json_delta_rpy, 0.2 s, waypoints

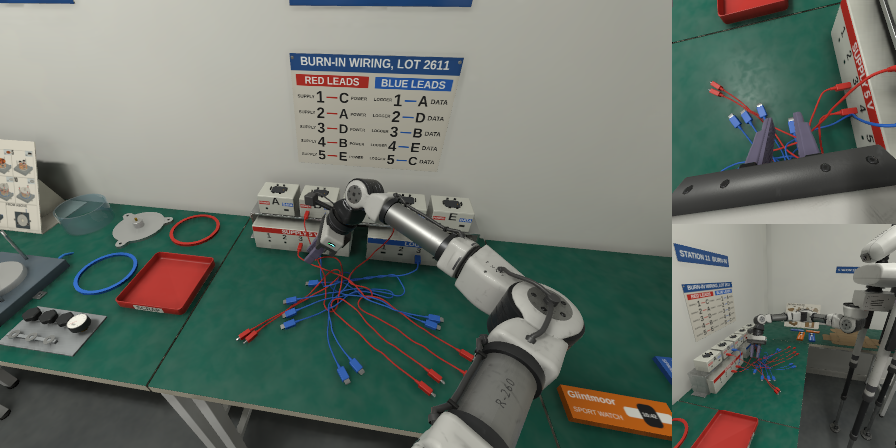R 784 141 127, -2 55 -83, 100 3 0, 26. Base. Head 7 39. Camera 255 11 657, 77 10 -62, 13 -99 0

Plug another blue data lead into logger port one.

{"arm": {"position": {"x": 4.3, "y": -4.9, "z": -48.7}, "rotation": {"roll": 0.0, "pitch": 0.1, "yaw": 8.5}}}
